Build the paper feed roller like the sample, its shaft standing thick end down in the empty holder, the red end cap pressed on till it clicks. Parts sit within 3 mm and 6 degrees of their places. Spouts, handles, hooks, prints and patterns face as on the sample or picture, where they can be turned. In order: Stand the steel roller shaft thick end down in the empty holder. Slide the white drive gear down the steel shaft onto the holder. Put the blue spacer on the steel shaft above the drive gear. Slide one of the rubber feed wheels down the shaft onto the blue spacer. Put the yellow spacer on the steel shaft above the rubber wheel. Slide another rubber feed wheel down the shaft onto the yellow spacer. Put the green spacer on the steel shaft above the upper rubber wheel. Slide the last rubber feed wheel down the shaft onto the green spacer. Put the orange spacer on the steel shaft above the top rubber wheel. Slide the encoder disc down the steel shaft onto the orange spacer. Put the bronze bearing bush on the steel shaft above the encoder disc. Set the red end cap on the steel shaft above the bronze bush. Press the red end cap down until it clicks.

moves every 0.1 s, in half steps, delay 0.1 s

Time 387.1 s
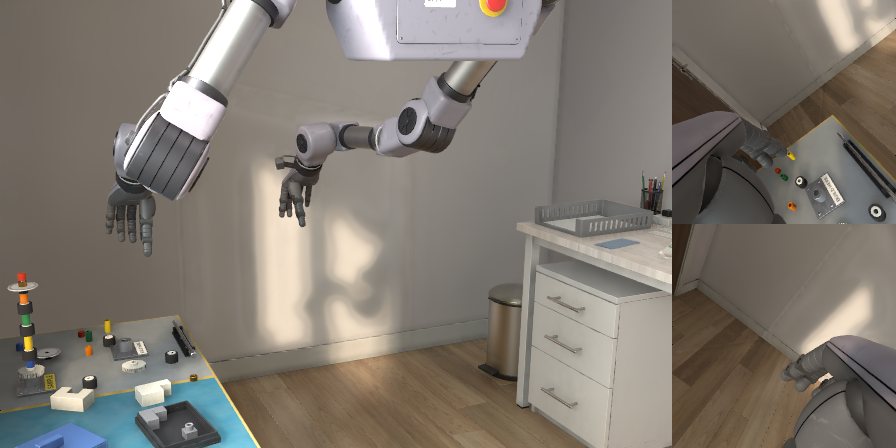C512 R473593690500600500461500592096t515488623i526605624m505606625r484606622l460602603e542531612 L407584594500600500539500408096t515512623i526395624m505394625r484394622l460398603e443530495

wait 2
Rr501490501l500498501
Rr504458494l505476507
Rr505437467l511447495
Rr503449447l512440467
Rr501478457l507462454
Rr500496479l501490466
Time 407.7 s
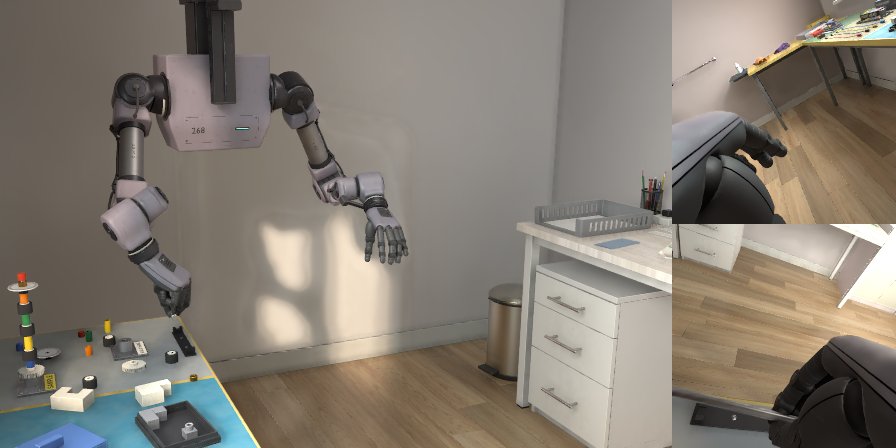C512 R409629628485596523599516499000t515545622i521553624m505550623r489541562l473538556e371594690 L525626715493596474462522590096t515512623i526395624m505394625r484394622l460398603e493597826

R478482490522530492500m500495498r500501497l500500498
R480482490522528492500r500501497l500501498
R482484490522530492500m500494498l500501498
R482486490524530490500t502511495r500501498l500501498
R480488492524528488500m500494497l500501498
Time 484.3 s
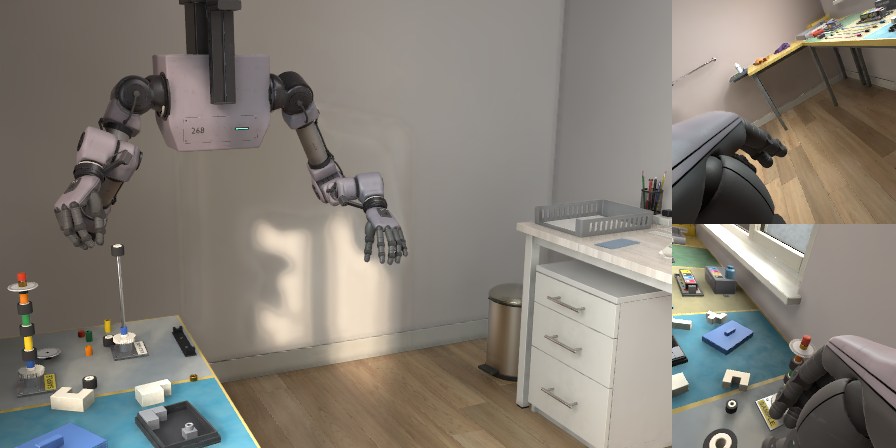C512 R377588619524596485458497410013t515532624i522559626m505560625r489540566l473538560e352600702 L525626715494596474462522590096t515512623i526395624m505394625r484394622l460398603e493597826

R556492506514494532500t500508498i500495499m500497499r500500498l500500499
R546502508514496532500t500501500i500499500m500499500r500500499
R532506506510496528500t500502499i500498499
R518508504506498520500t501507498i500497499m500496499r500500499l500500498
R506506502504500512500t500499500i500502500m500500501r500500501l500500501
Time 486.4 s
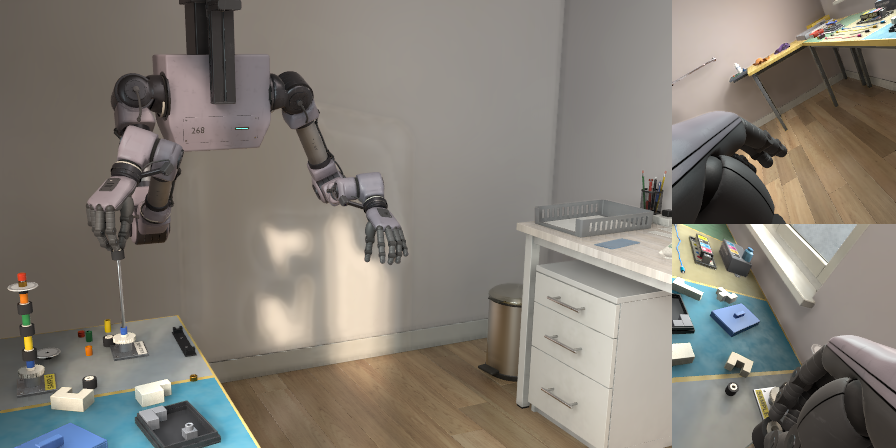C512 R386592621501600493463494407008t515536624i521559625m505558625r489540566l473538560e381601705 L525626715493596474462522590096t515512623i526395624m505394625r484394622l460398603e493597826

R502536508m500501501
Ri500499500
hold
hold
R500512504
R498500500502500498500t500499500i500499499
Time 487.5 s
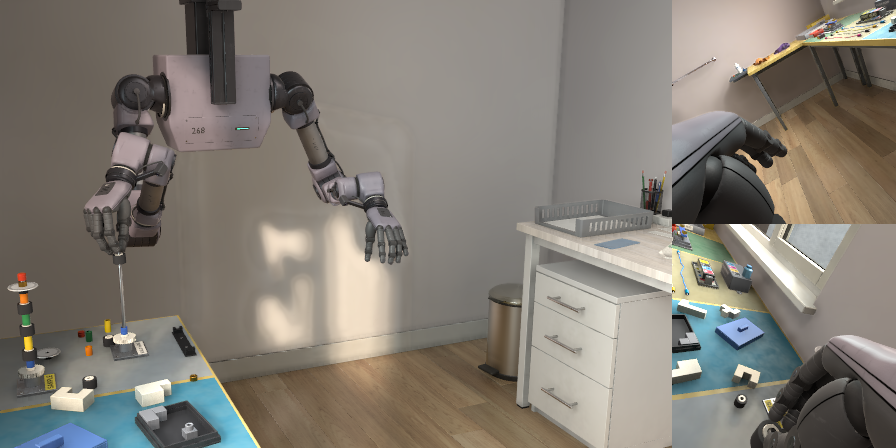C512 R386593621517597480463487408009t515535624i521559626m505559626r489540566l473538560e371605710 L525626715493596474462522590096t515512623i526395624m505394625r484394622l460398603e493597826

R498502502474496474500
R498504502480496480500
R500508502486496484500
R500516504492498490500
R498526508
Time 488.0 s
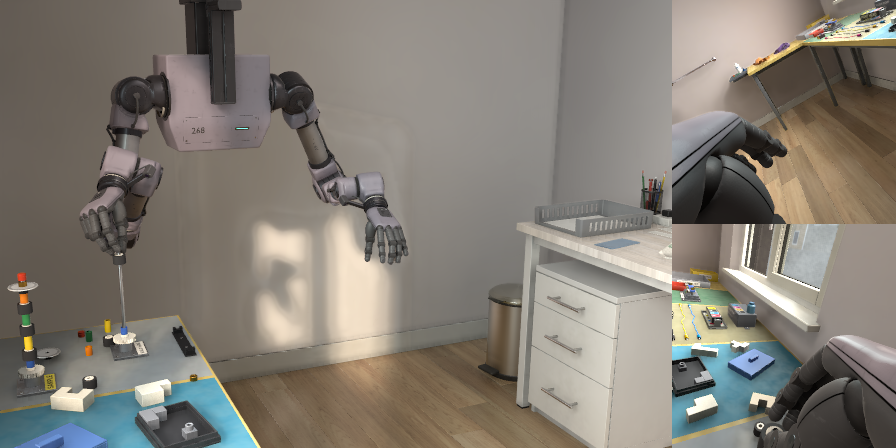C512 R387593621533588466463479409008t515536624i521559626m505559625r489540566l473538560e358607719 L525626715493596474462522590096t515512623i526395624m505394625r484394622l460398603e493597826

R500538506t499499500
R502552504
R502570504t496497501m500496500
R502586502t493495501i500498499m500494498
R504602500t492497501i499493498m500495498
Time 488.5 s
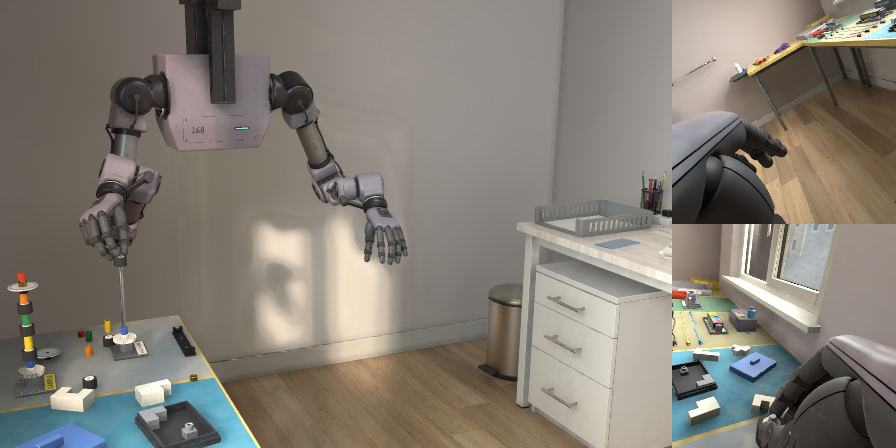C512 R386599622535586464463477410008t525540622i522563627m505562627r489540566l473538560e354608726 L524626715493596474462522590096t515512623i526395624m505394625r484394622l460398603e493597826

R506602500506500504500t491502500i499490497m500494497r500500498l500500498
R506602500t491508498i499488496m500491496r500500497
R506602500t492515495i499484495m500487494l500500497
R506604498t493519492i498482493m500485493r500500497
R508604498t493520492i498481493r500500497l500500498
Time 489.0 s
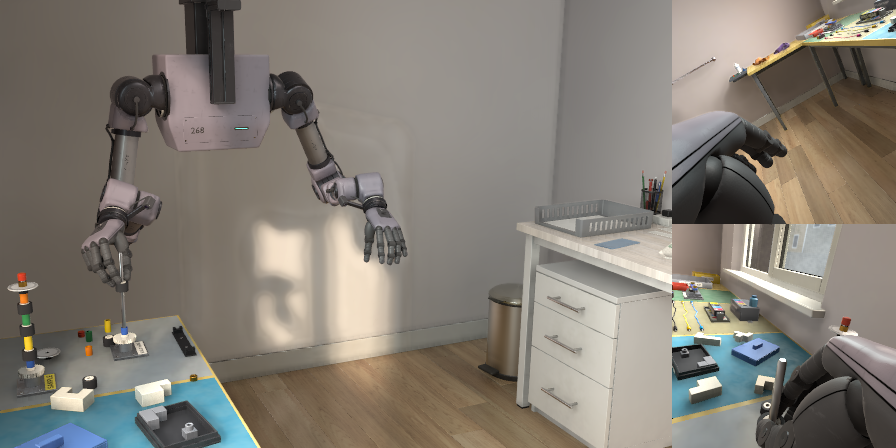C512 R386613622535586464463477410008t526539622i522562626m505562626r489540563l473538557e353609733 L524626715493596474462522590096t515512623i526395624m505394625r484394622l460398603e493597826

R508604498l500500498
R510600498i499482494r500500497l500500498
R510590498
R510580496t492519493r500501497l500501498
R510570496
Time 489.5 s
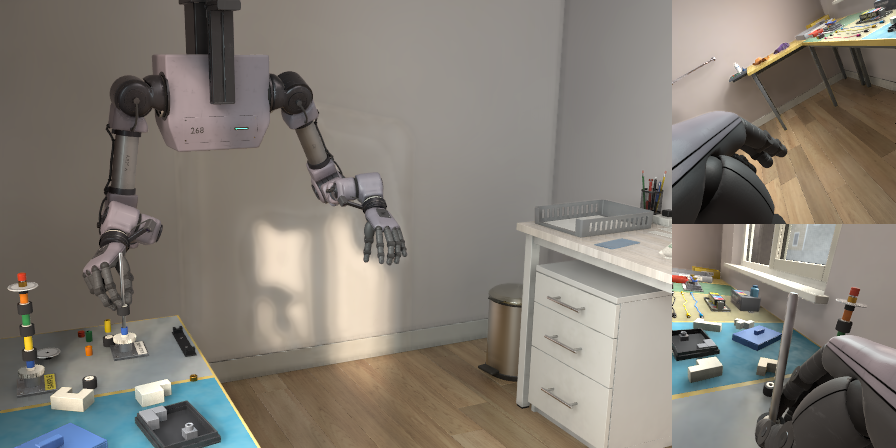C512 R386623622535586463463477410008t527539622i522562627m505562626r489540559l473538554e353610737 L524626715493596474462522590096t515512623i526395624m505394625r484394622l460398603e493597826

R506490500500500500500
R506500500i499483494m500487494r500501498l500501498 L506498500
hold
Rr500501499
Rr500501500l500501499
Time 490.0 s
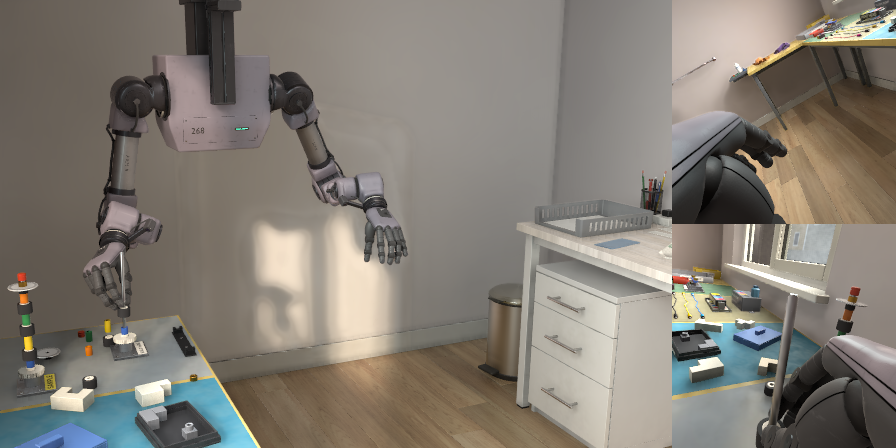C512 R386623622536586464464477410007t520538623i522559626m505561626r488542556l472539551e352610737 L524626715493596474462522590096t515512623i526395624m505394625r484394622l460398603e493598826

R506510496504502502500t498514495i499489496m500490496r500501500
R508504492512502504500t497511496i499490496m500491496
R512500490516502506500t498519492i499486494m500488494
R514498488514500504500t500526488i499484493m500485492
R514498490510500502500i499484494
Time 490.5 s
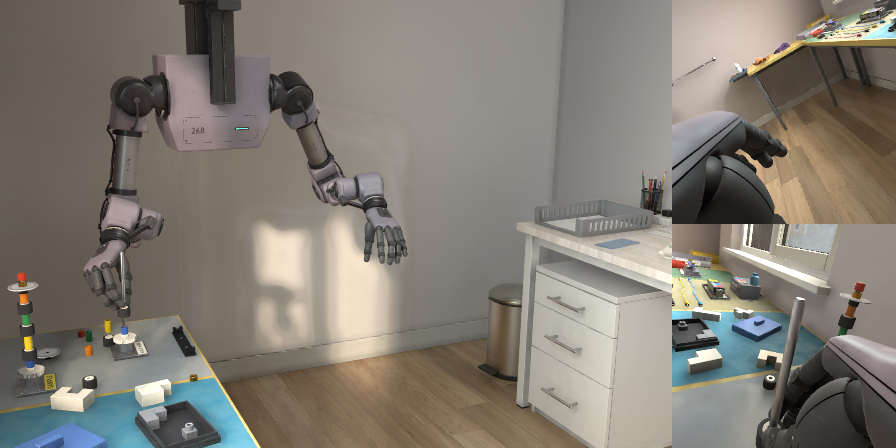C512 R386623622533590471463484409007t517537623i521558625m505561625r488543556l472540551e355610733 L524626715493596474462522590096t515512623i526395624m505394625r484394622l460398603e493597826

hold
hold
hold
hold
R506506496500500500500t504527489m500485493
R504510498500500502500t503520493i499491496m500488495r500499502l500499502
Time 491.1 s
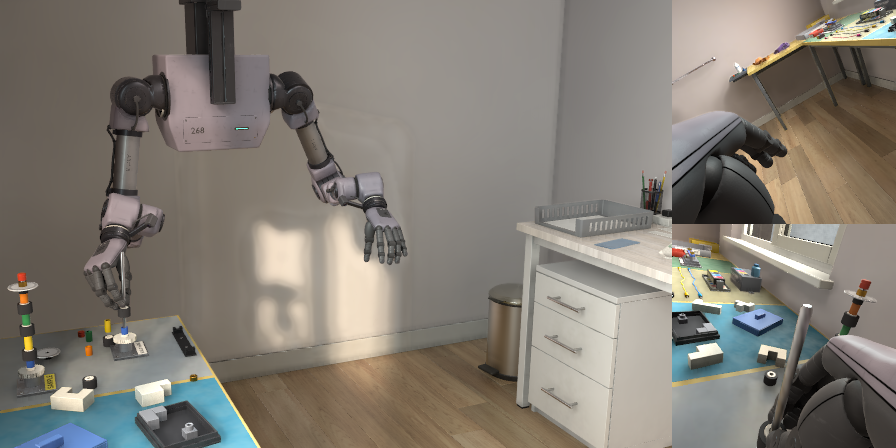C512 R387623621532591474463487408007t514537623i521556625m505561625r488543556l472540551e357609730 L524626715493596474462522590096t515512623i526395624m505394625r484394622l460398603e493597826

R506510498t502506498i500500499m500496498r500499505l501498505
R508508498498500500500t501496500i501506500m500501499r500497509l500499506
R508504496t501494501i501506501m500502500l500500506
R510502496t501493501i501506501r500499505l500499504
Rt501494501i500502500m500501500l500499503
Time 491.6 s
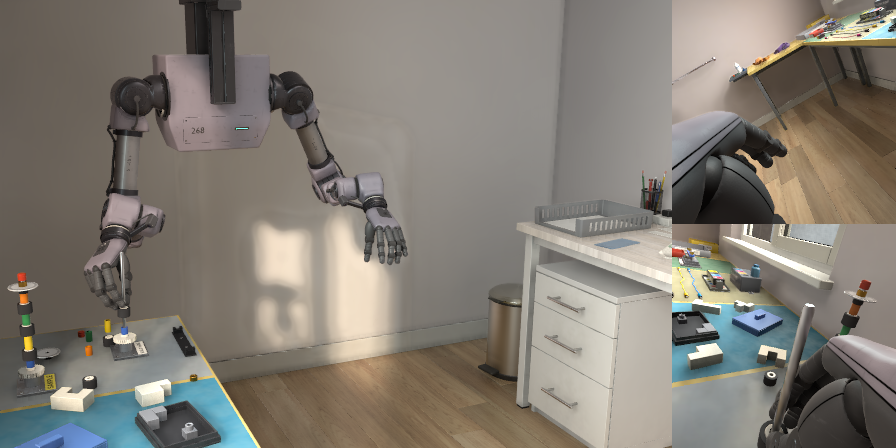C512 R387623621532591474463487408013t515534624i522562625m505562625r489540565l473539558e357610730 L524626715493596474462522590096t515512623i526395624m505394625r484394622l460398603e493597826

R502500500t501496501
Rt500500501
Rt500502500m500499500
hold
R498496500498498498500
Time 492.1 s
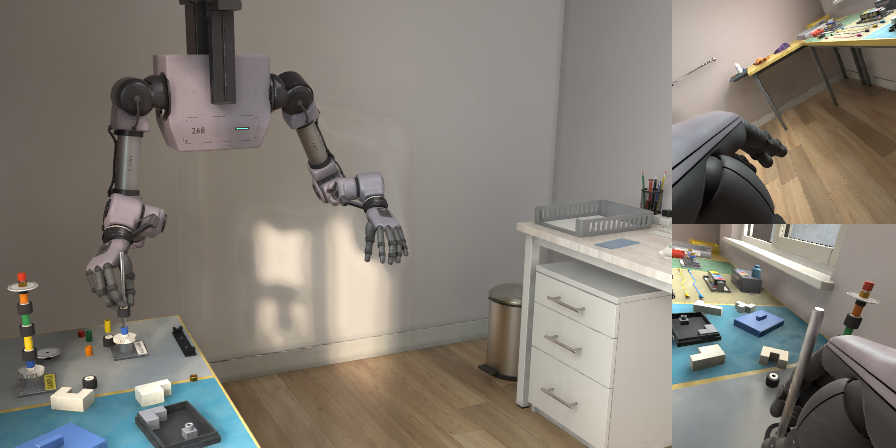C512 R388623620532591473463486408017t515531625i522563625m505563625r489540566l473538560e358610730 L525626715493596474462522590096t515512623i526395624m505394625r484394622l460398603e493597826

R496492502t500503500i500499500
Rt500505500i500496500m500501500
R500498500t500505500m500501500
Rt500506500i500496500
Rt500505500i500496500
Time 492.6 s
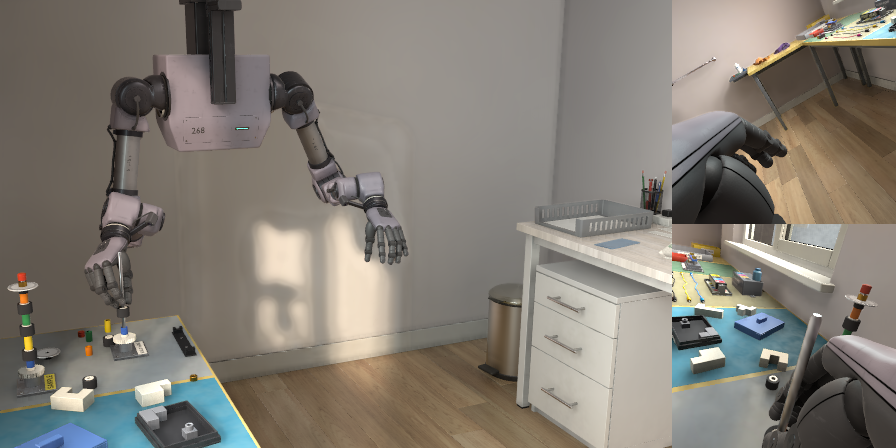C512 R388621621533590473463486408010t515536625i522559625m505563625r489540566l473538560e356609730 L525626715493596474462522590096t515512623i526395624m505394625r484394622l460398603e493597826

Rt500505500i500496500
Rt500505500i500495500
Ri500495500
Rt500502499i500499500
Rt501510496i500496498m500495498r500500499l500500499
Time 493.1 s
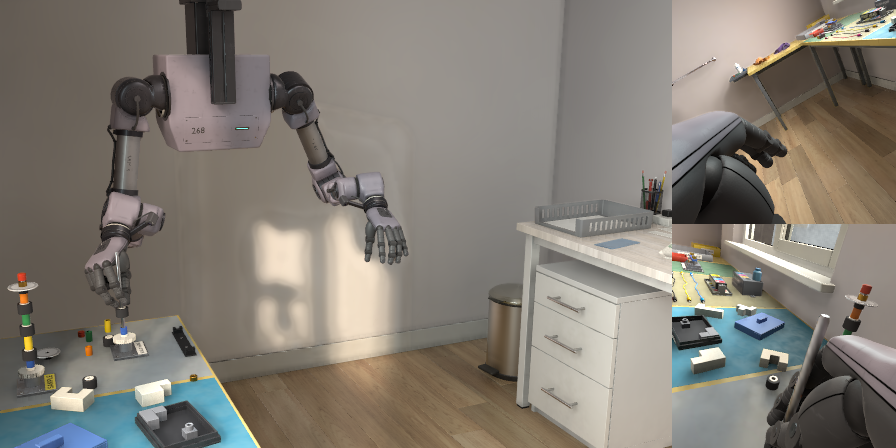C512 R388621621533590473463486408002t515541625i521554626m505563625r489540566l473538560e356609730 L525626715493596474462522590096t515512623i526395624m505394625r484394622l460398603e493597826

Rt501515494i500495497m500493498r500500497l500500497
Rm500494498
Ri500494498r500500497
Rr500500497l500500498
Rt502515494i499492497m500495498l500500498
Rt502518492i499491496m500494497r500500497l500500498
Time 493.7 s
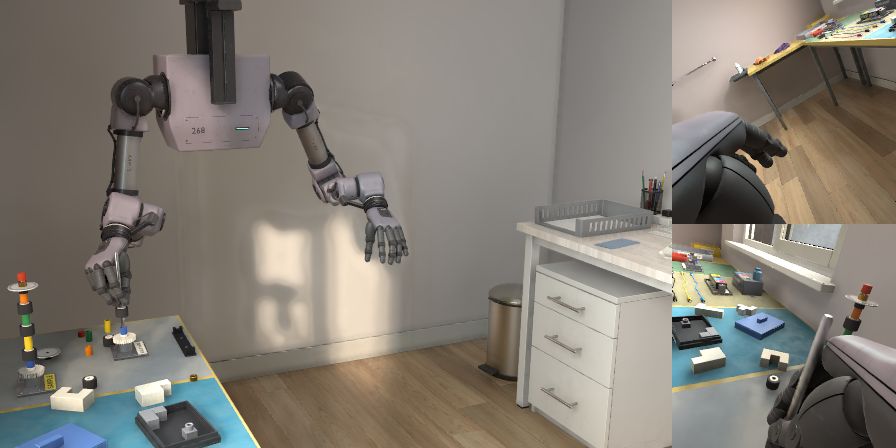C512 R388621621533590473463486408000t515544624i521553625m505559624r489540560l473538555e357609730 L525626715493596474462522590096t515512623i526395624m505394625r484394622l460398603e493597826

Rt503521490i499490495m500492496l500500498
Rt502517492i499492496m500494497
R498498500498500500500t501506498i500497499m500498499r500500501l500500501
R496498500496500502500t500499500i500500501m500501500
R496498500494500502500t500499500i500501500
R496496500492500504500t500499500i500501500m500501500
Rm500502501
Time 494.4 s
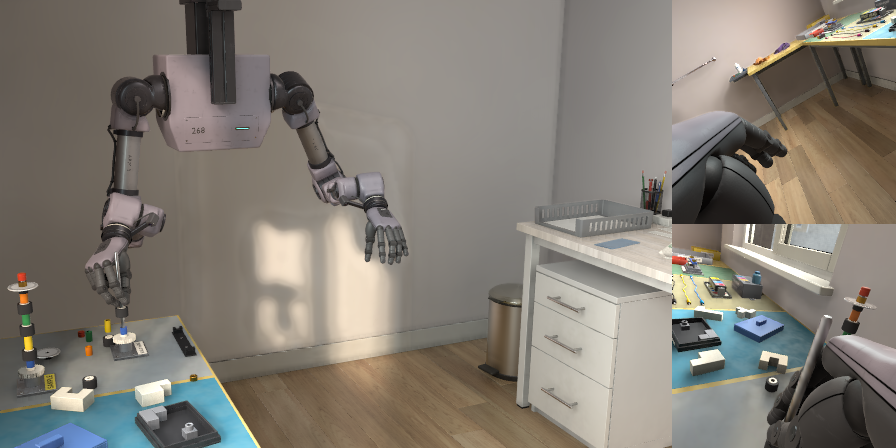C512 R388621621532590471463483408000t515542624i521554625m505560624r489540560l473538555e357610731 L525626715493596474462522590096t515512623i526395624m505394625r484394622l460398603e493597826

Ri500501500m500501500
Rm500499500
Rm500498500
Rt499502499m500497500
R500506500
R500512502m500497500
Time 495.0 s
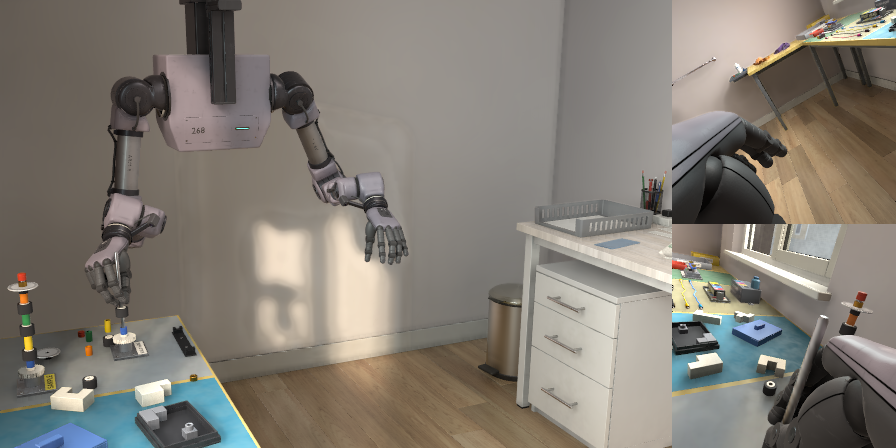C512 R387621621531590469464481409002t516541624i521555625m505559624r489540560l473538555e357610732 L525626715493596474462522590096t515512623i526395624m505394625r484394622l460398603e493597826

R500516504
R500518504t499502499
R502524504m500497499
R502530508t499502499
R502536508
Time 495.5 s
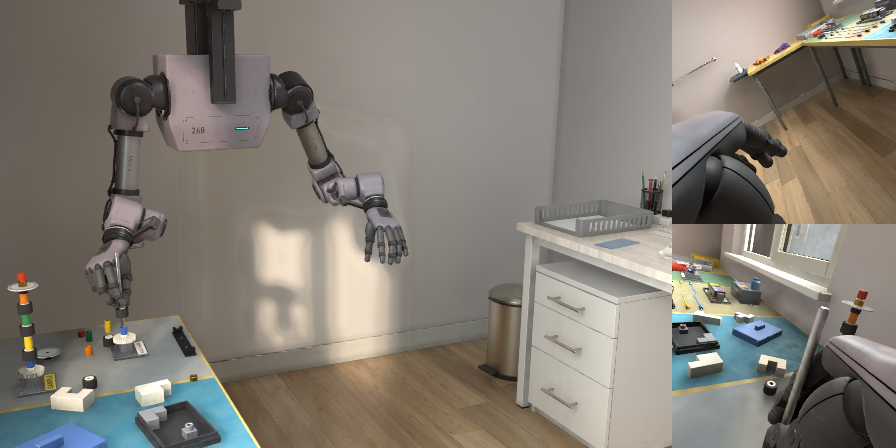C512 R387622621531589467464479409000t516541624i521555625m505558624r489540560l473538555e357610733 L525626715493596474462522590096t515512623i526395624m505394625r484394622l460398603e493597826

R502540508t498502500m500496500
R502544506t497501500
R502546506t496501500
R502544506m500495500
R502542508
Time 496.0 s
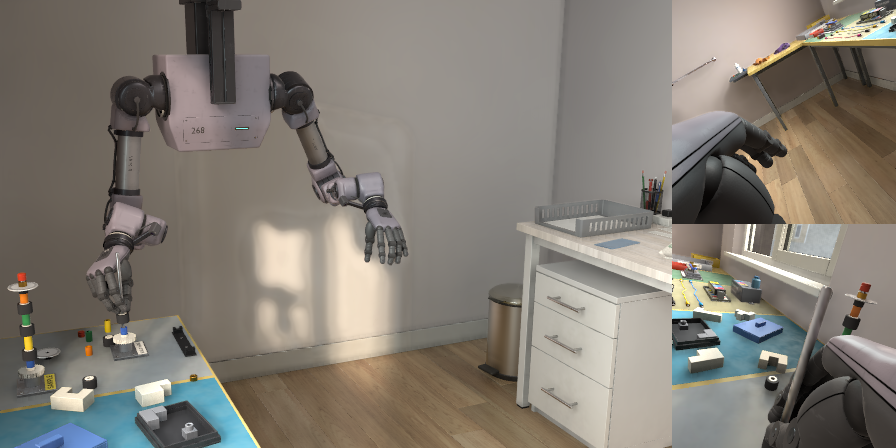C512 R387626621531589467464479409000t517542624i521556625m505558624r489540560l473538555e357610735 L524626715493596474462522590096t515512623i526395624m505394625r484394622l460398603e493597826

R502542508t495501500m500495500
R502542508
R502538508
R502538508t495501499m500495499
Rt494501499m500494499
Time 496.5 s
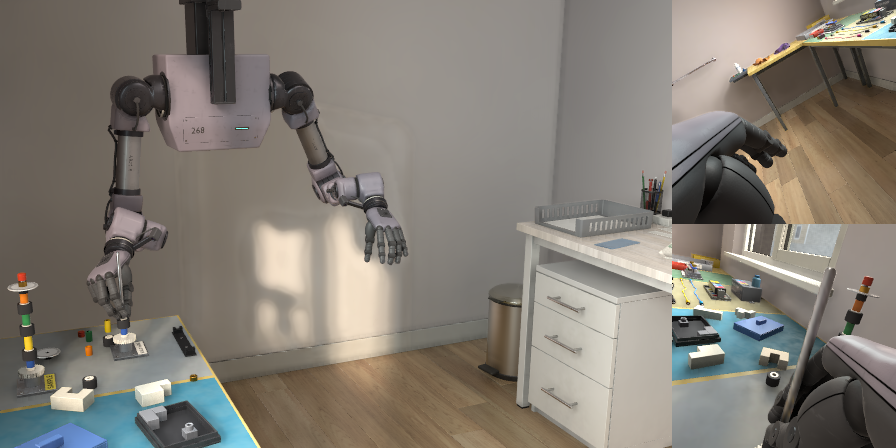C512 R388628621531589466464478409000t517542624i521556625m505557624r489540560l473538555e357610736 L524626715493596474462522590096t515512623i526395624m505394625r484394622l460398603e493597826

hold
R502536508
R502524506t493502499
R500514502i500501500m500495500
R500506500t493496499i500505500m500500501r500500501
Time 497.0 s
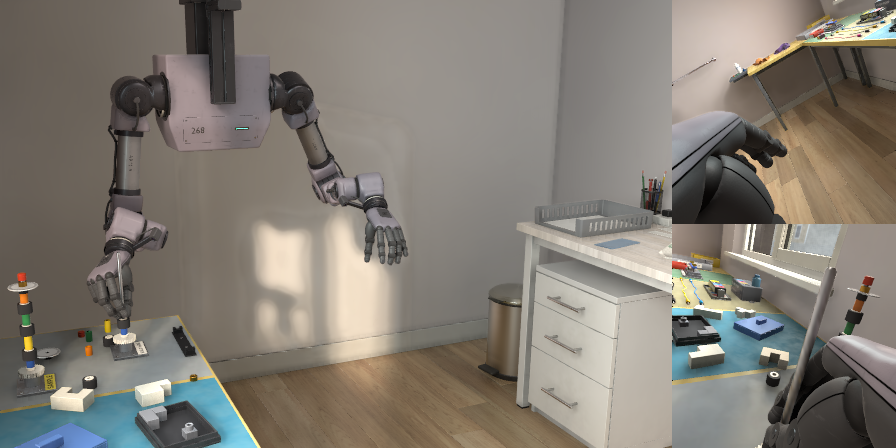C512 R388628621531589467464479409000t516541624i521556625m505557624r489540560l473538555e358610735 L524626715493596474462522590096t515512623i526395624m505394625r484394622l460398603e493597826

R500500500t493489499i501509500m500506501r500500503l500500502
R500500502t494483499i501511500m500511501r500500504l500500503
Rt497481500i501509501m500513501r500500504l500500503
R500502502t499484500m500508500
Rt504496501i500502500m500503500r500500502l500500501
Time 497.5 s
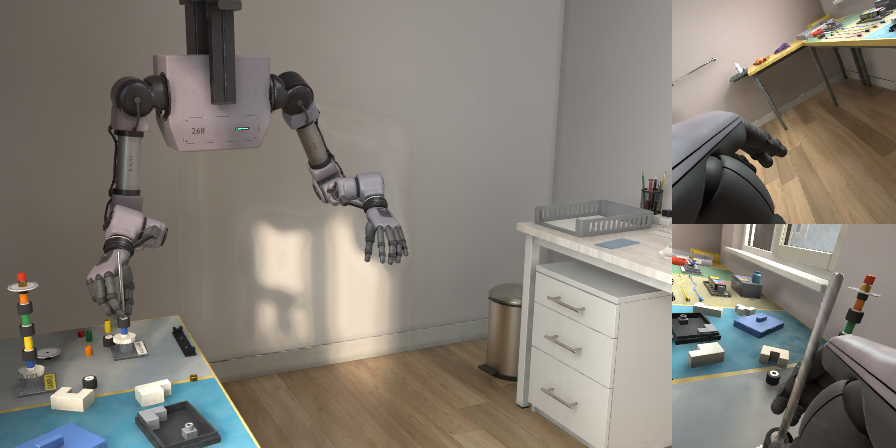C512 R387628621531590469464481409026t509526623i522567625m505566625r489540564l473538558e357610734 L525626715493596474462522590096t515512623i526395624m505394625r484394622l460398603e493597826

R500498500t505503501
R496486504
R486474510500500498500t502504501
R460464520502500490500
R434466532504502484500t501501500
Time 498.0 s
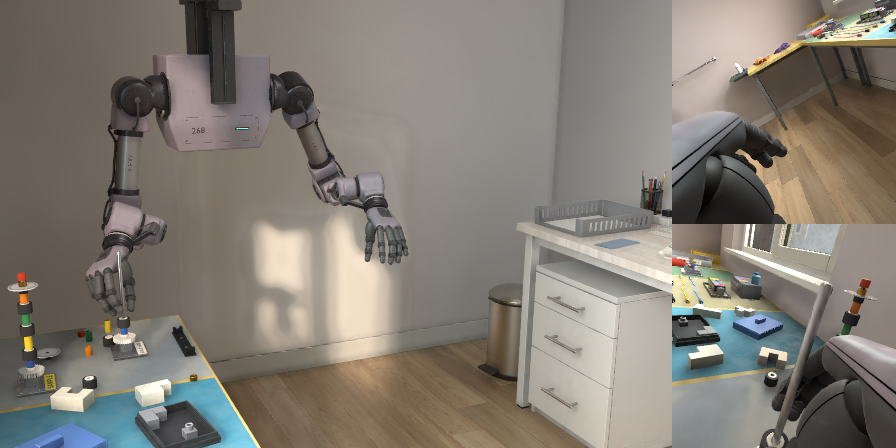C512 R386624622532589469463481409030t514524624i522569625m505569625r489540566l473538559e351609734 L525626715493596474462522590096t515512623i526395624m505394625r484394622l460398603e493597826

R420488553504502478500
R425516569506500474500
R441540582506498476500
R453552582504496480500
R459562582502496482500
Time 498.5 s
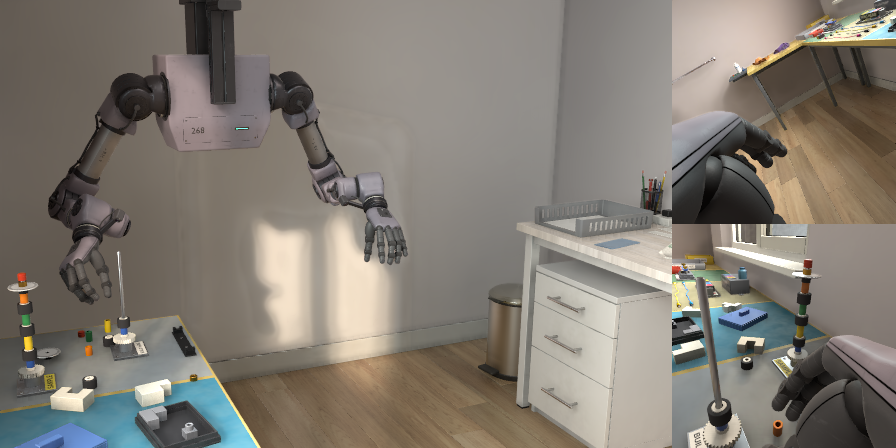C512 R368626639549583472461493408029t515525624i522569625m505569625r489540566l473538559e310590748 L524626715493596474462522590096t515512623i526395624m505394625r484394622l460398603e493597826

R463560574502498484500
R474546554504498488500
R484530530502496490500
R494514510500498494500
hold
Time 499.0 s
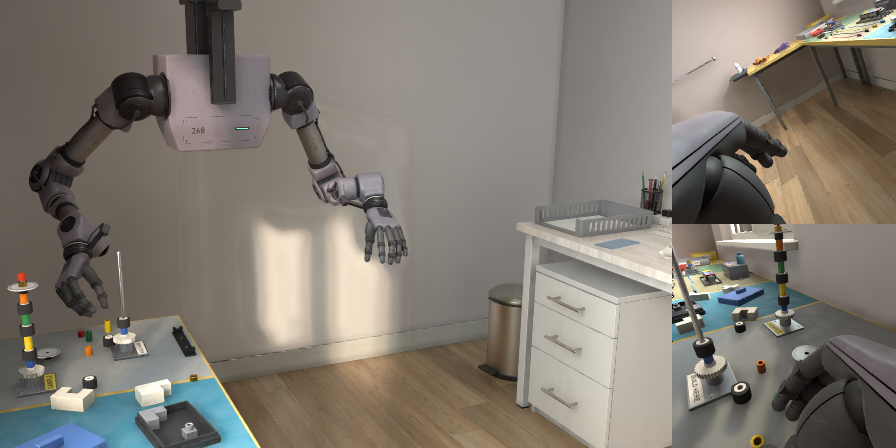C512 R362637653559577475463499407029t515525624i522569625m505569625r489540566l473538559e302580755 L525626715493596474462522590096t515512623i526395624m505394625r484394622l460398603e493597826

hold
hold
R504506496t500501500i500499500m500498500
R510514494t500503500r500500499
R520524492t500504499i500498500m500498499r500500497l500500498
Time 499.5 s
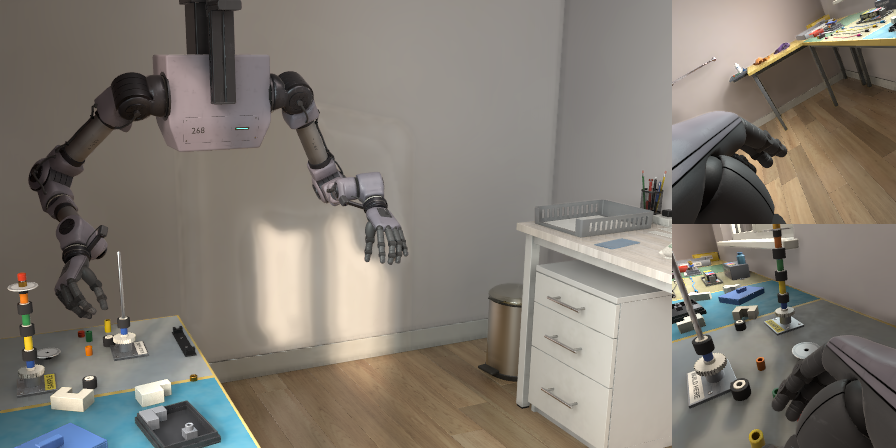C512 R362639653559576475463499407028t515525624i522568625m505568625r489540566l473538559e305583756 L524626715493596474462522590096t515512623i526395624m505394625r484394622l460398603e493597826

R522526492t500499500i500501500m500499500r500499500l500500501
R518522492t500499500i500499500r500500501l500500501
R512518494t500499500i500499500m500499500
R510514496t500503500i500496500m500496500
R510512498i500496500m500495500
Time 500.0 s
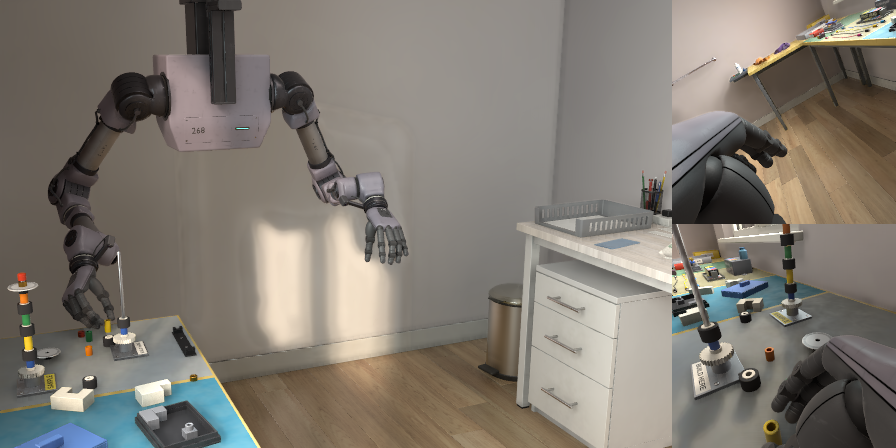C512 R367644651560576475463499407025t515527624i522567625m505567625r489540566l473538560e315591759 L525626715493596474462522590096t515512623i526395624m505394625r484394622l460398603e493597826

R506506498t500503500i500496500m500495500
Rt500503500i500496500m500495500
Rt500503500i500496500m500495500
Ri500495500m500495500
Rt500503500i500495500m500495500
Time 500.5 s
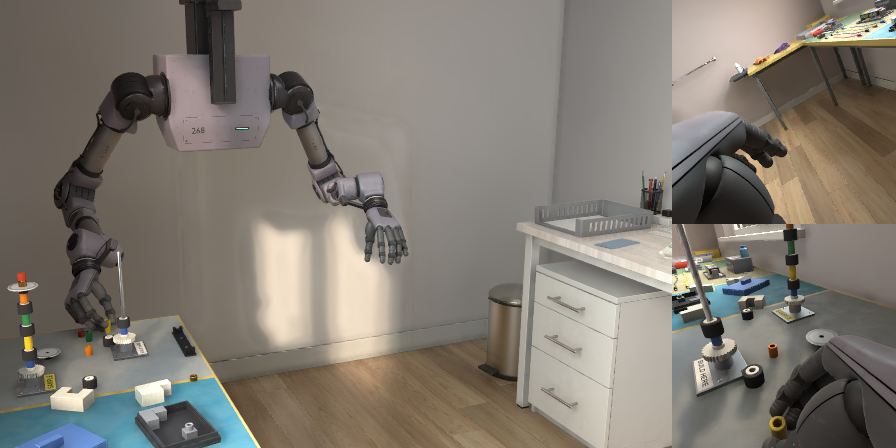C512 R368645651559576475463499407013t515531624i522561625m505558625r489540566l473538560e316592759 L525626715493596474462522590096t515512623i526395624m505394625r484394622l460398603e493597826

Rt500503500i500495500m500495500
Rt500499500i500495500m500497500
Rt500502499i500499499m500499499
Rt500505499i500499499m500499499r500500498l500500498
Rt500507499i500499499m500498499r500500497
